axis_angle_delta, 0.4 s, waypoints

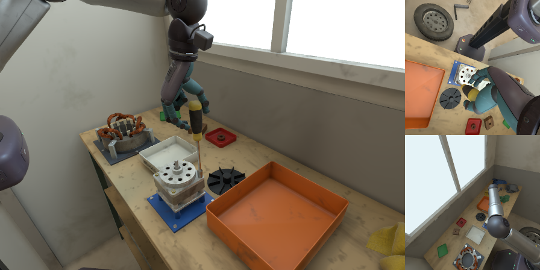R 504 -248 1118, 46 -10 -88, -83 31 -47, 44, tips 15 17 124, 24 77 126, 6 76 125, -10 41 61, -21 40 56. Base. Camera 221 -652 1360, 51 69 -51, 78 -62 -5

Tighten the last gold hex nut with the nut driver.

position: 0.0 -0.1 0.5; rotation: 0.00 0.00 1.00 30.4; gripper: 4.4; thumb: 0.0 0.0 0.0; index: 0.0 0.0 0.0; middle: 0.0 0.0 0.0; ring: 0.0 0.0 0.3; little: 0.0 0.0 0.3
base: 0.0 0.0 0.0
